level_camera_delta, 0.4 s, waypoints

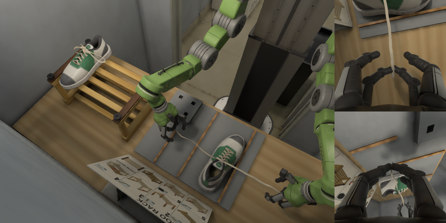R -7 895 413, 33 92 -21, 73 -11 68, 0, tips 18 -3 144, 18 8 144, -18 31 146, -18 -37 146. L 348 893 167, -26 95 17, 70 6 71, 52, tips 19 37 146, 18 -31 146, -18 0 139, -18 11 145. Base. Camera 1024, -4 87 49, 100 4 0

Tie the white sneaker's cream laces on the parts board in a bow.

R508467502504538466500t500507496i500487494m500500500r500500500 L480452495499530521501t500500500i500500500m500503498r500495498 B500500500
